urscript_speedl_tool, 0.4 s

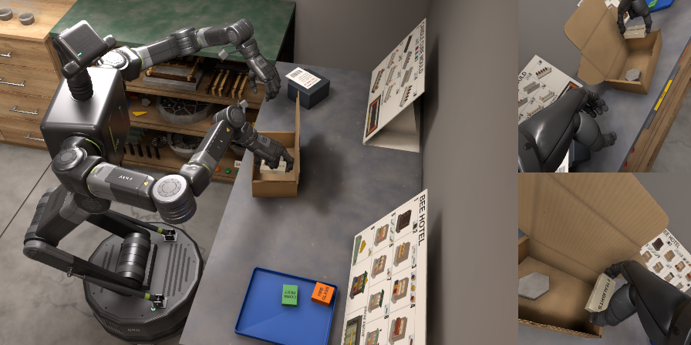R 23 1135 1033, 10 99 -2, 98 -11 -19, 76, tips 15 3 124, 23 96 127, 6 93 125, -10 42 56, -22 41 51. L -11 1115 1351, 0 100 0, -75 0 67, 44, tips 15 -17 124, 21 -76 126, 4 -77 125, -12 -77 122, -28 -79 109. Base. Camera 1250, -1 75 66, 100 2 0

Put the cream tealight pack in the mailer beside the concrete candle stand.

speedl(in_tool([0.090, -0.015, 0.173, 0.23, 0.00, -0.34]), a=5) # right
rq_move(92) # right
set_thumb([0.000, 0.000, 0.000]) # right
set_index([0.000, 0.000, 0.000]) # right
set_middle([0.000, 0.000, 0.000]) # right
set_ring([0.000, 0.000, 0.000]) # right
set_little([0.000, 0.000, 0.000]) # right
speedl(in_tool([-0.002, 0.001, 0.001, 0.00, 0.00, 0.00]), a=5) # left
rq_move(138) # left
set_thumb([0.000, 0.000, 0.000]) # left
set_index([0.000, 0.000, 0.000]) # left
set_middle([0.000, 0.000, 0.000]) # left
set_ring([0.000, 0.000, 0.000]) # left
set_little([0.000, 0.000, 0.000]) # left
set_base([0.000, 0.000, 0.000])
